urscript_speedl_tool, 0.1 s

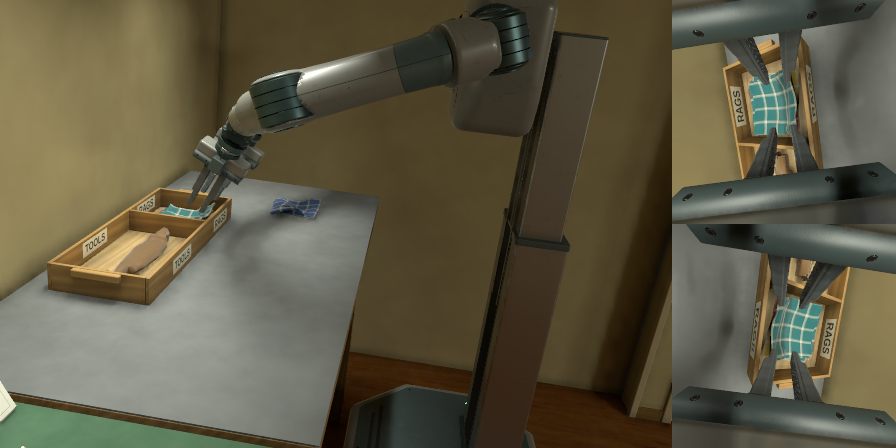R -282 514 1599, -47 88 -5, -88 -46 12, 25. L -297 515 1497, -43 88 18, 88 46 -11, 25. Base. Camera 604, 3 34 94, 99 -10 0

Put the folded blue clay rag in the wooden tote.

speedl(in_tool([-0.007, 0.000, -0.126, 0.42, -0.03, 0.03]), a=5) # right
rq_move(194) # right
speedl(in_tool([0.032, -0.004, -0.135, -0.43, 0.03, -0.06]), a=5) # left
rq_move(193) # left
set_base([0.000, 0.000, 0.00])
